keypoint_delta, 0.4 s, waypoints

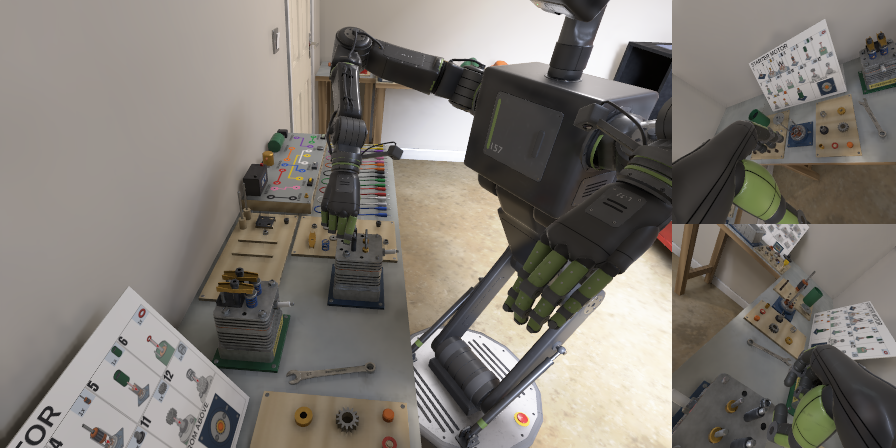R 33 488 663, -3 100 -7, -8 -7 -99, 12, tips 18 28 106, 18 66 108, 7 43 74, -10 40 66, -22 39 60. L 259 313 328, 0 100 0, 90 0 43, 96, tips 15 12 123, 21 -106 124, 4 -106 125, -13 -107 122, -28 -104 102. Base. Camera 652, 1 56 83, 100 -2 0

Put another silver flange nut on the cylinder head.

R537485554483499502491498493t500500500i500500500m500500500r500500500l500500500 L500500500
